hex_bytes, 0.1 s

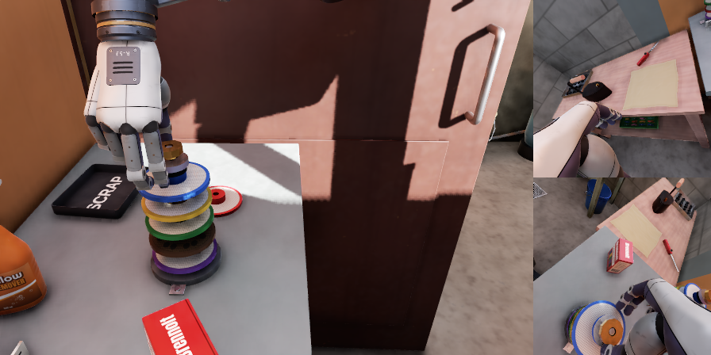R -134 232 425, -1 96 27, 3 27 -96, 50, tips 20 12 125, 24 77 126, 6 77 125, -10 40 66, -21 39 59. L 245 194 -19, 0 100 0, 85 0 53, 96, tips 15 12 123, 21 -106 124, 4 -106 125, -13 -107 122, -28 -104 102. Base. Camera 410, -1 52 85, 100 1 0

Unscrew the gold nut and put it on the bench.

82D8797DF80080080084F7EF7FF7FF800800800800800800800800800800800800800800800800800800000800800800800800800800800800800800800800800800800800800
